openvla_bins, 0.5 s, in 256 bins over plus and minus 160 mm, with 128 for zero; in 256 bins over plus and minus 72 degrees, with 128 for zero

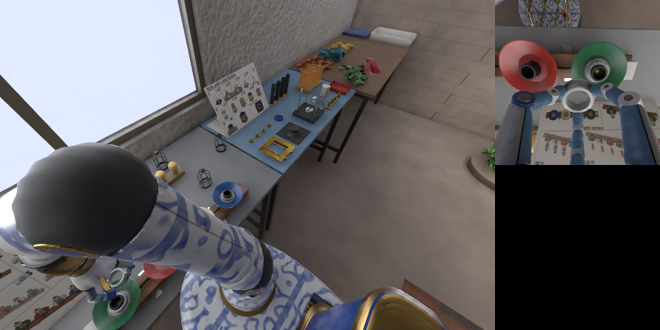R -370 315 553, -1 65 76, -93 28 -26, 44, tips 0 -28 146, 27 16 147, -26 16 146. Base. Camera 1601, 0 -65 -76

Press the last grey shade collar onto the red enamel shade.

128 128 128 128 128 128 52 128 128 128 128 128 128 128 128 128 113 60 128
